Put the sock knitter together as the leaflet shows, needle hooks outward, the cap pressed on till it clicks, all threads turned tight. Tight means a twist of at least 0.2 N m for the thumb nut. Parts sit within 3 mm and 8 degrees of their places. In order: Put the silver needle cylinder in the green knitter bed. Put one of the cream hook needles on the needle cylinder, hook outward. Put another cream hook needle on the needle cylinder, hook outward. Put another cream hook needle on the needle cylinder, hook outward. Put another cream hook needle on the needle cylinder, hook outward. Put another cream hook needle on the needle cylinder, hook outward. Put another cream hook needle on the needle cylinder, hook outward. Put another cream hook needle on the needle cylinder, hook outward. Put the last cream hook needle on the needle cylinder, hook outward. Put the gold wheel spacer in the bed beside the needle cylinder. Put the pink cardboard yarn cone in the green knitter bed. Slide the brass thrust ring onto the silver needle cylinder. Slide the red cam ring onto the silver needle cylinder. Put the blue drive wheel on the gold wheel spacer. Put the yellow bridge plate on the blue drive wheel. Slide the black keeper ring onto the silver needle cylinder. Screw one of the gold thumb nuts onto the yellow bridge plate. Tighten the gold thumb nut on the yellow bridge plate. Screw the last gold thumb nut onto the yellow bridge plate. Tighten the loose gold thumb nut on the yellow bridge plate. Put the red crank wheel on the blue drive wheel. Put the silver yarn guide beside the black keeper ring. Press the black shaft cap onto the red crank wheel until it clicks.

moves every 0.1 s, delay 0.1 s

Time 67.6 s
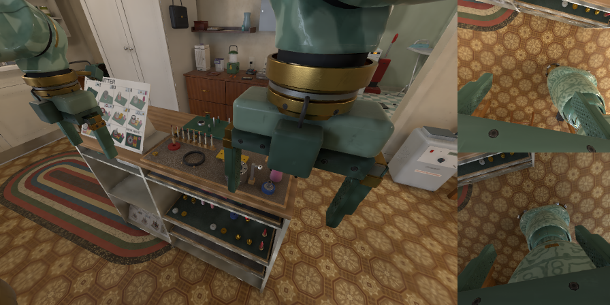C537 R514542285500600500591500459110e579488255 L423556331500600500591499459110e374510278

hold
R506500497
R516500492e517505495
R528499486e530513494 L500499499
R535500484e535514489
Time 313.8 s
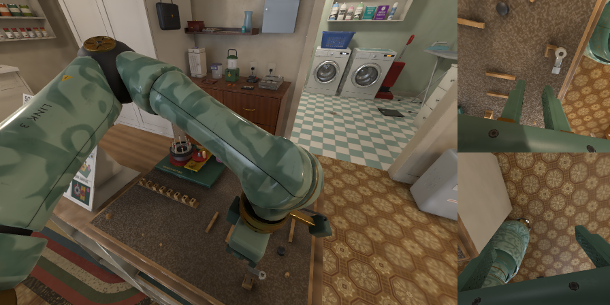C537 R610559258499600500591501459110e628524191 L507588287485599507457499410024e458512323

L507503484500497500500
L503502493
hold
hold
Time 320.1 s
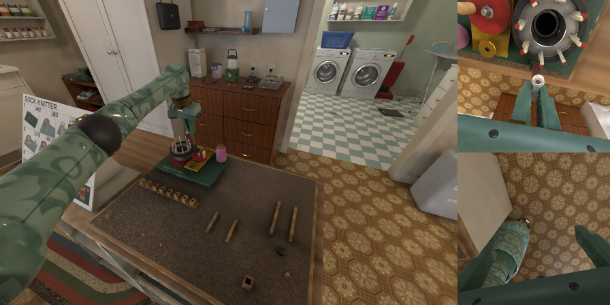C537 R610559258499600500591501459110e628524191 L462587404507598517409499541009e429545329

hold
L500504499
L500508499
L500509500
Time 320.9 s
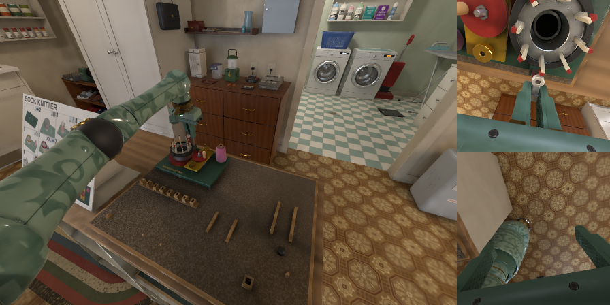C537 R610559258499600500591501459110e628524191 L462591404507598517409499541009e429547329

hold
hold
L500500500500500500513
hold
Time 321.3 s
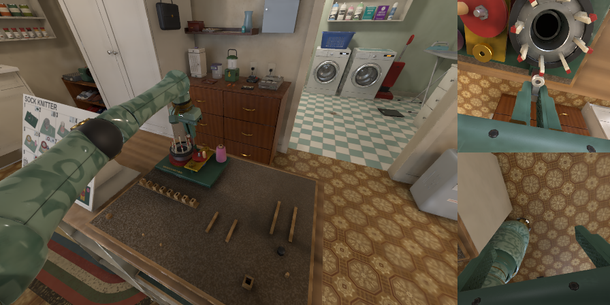C537 R610559258499600500591501459110e628524191 L462591404508598517409500541011e429547329

hold
hold
L500497499
L500486499
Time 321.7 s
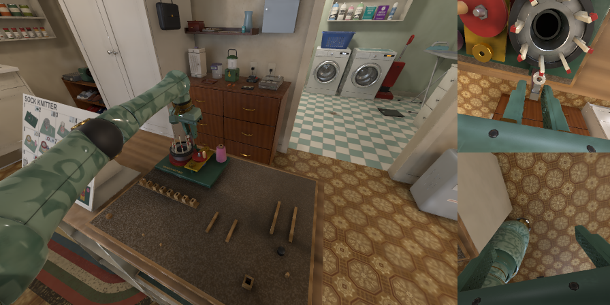C537 R610559258499600500591501459110e628524191 L462591404508598517409500541022e429547329

L500475498e500486502
L504478492e494488500
L510488485499500500500
L517495474
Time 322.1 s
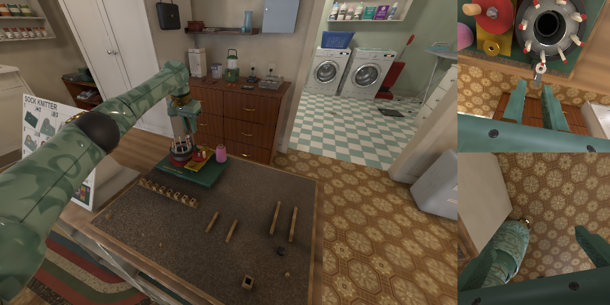C537 R610559258499600500591501459110e628524191 L464583402507598517409500541022e427543329

L524499463498500501508
L528502457497500501500
L530505454497500501500
L530508454497500501500
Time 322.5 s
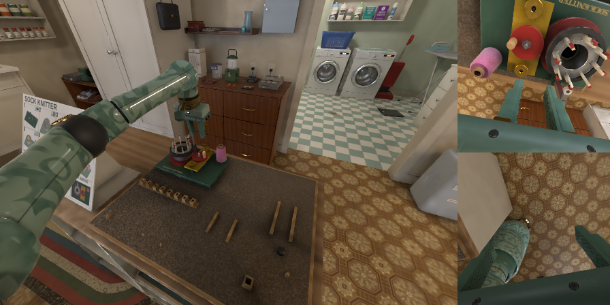C537 R610559258499600500591501459110e628524191 L475583385506599515409500541030e420545327

L530510455497500501500
L530511455497501501500
L531512455497501500500
L531512454497500500500
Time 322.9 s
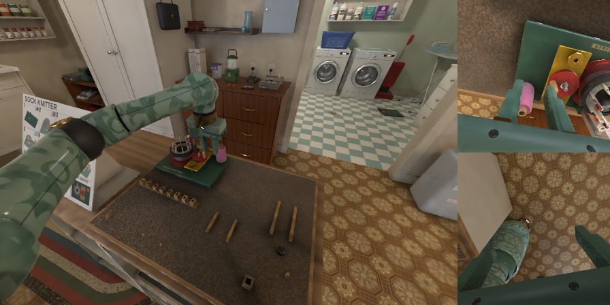C537 R610559258499600500591501459110e628524191 L486587368505599512409499541030e421546327

L530511454497500501500
L531511454497500501500
L531511455497500500500
L531511455497500500500
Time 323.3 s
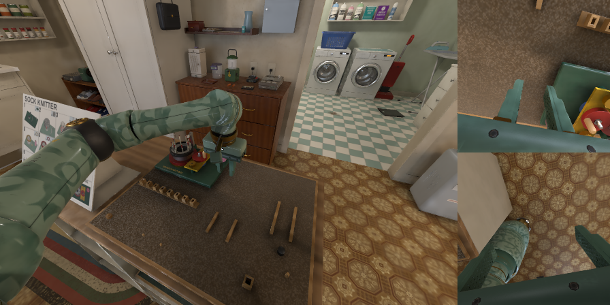C537 R610559258499600500591501459110e628524191 L499592347504600508409500541030e427547328

L530511455497500501500
L530511455497500501500
L530511455
L529511455498500500500
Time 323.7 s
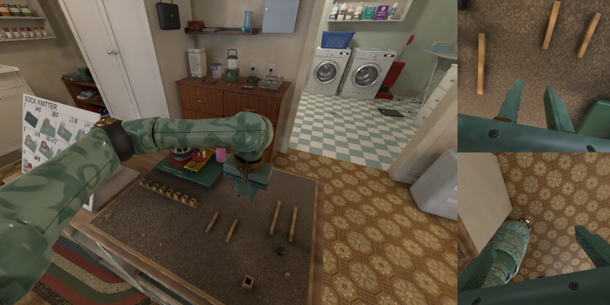C537 R610559258499600500591501459110e628524191 L513598327502600504409500541030e439548330

L529511455497500500500
L528511457497500501500
L526510462
L519508472499501500500
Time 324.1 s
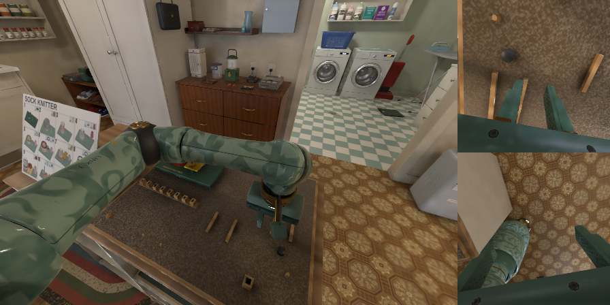C537 R610559258499600500591501459110e628524191 L525603308501600501409501541030e455549328

L511507482
L505504491499500499500
hold
hold
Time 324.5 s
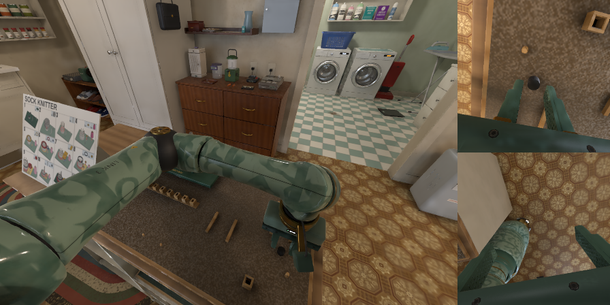C537 R610559258499600500591501459110e628524191 L531606299501600500409501542030e464551326

L500504499
L500509499
L500510499
L499509500
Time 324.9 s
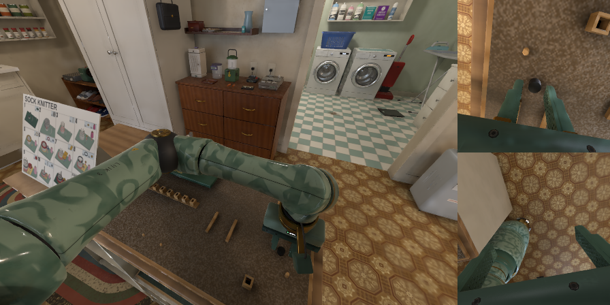C537 R610559258499600500591501459110e628524191 L532608298501600499409501542030e463553326

L499505500
hold
L500500500
L500500500500500500470
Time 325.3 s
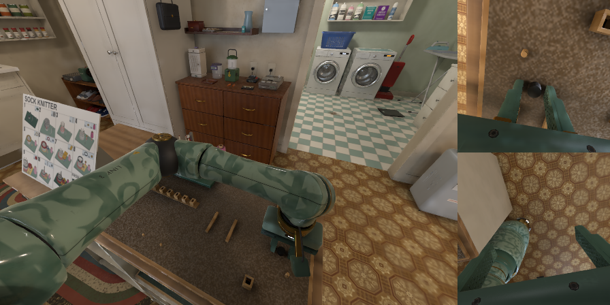C537 R610559258499600500591501459110e628524191 L531610298501600499409502542030e463555326

hold
hold
hold
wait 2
L500493499
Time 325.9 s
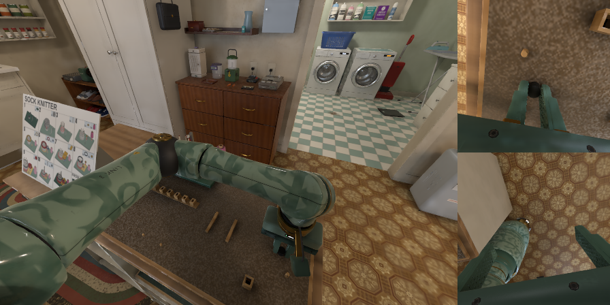C537 R610559258499600500591501459110e628524191 L532611299501600499409502542017e463555326

L499486500
L495485506500497500500
L489487514500492500500
L481488524500486500500
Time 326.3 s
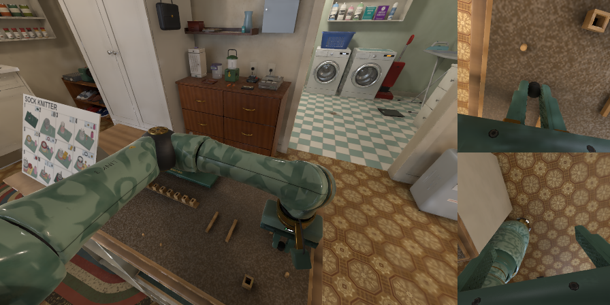C537 R610559258499600500591501459110e628524191 L529605302501600499407502536017e460550327

L474489533500481501500
L470490538499478501500
L469490540500477500500
L469490540500477500500
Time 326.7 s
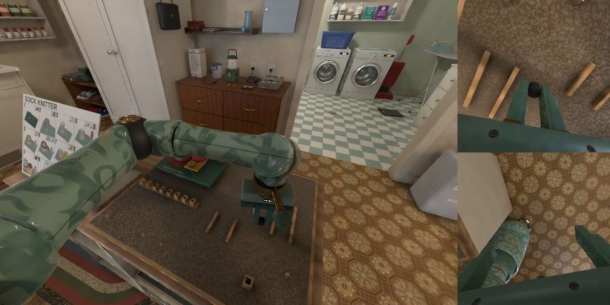C537 R610559258499600500591501459110e628524191 L519601316501600499400501509017e449546330

L470490540500478501500
L470490540500478501500
L469490540501477501500
L469490540501477500500
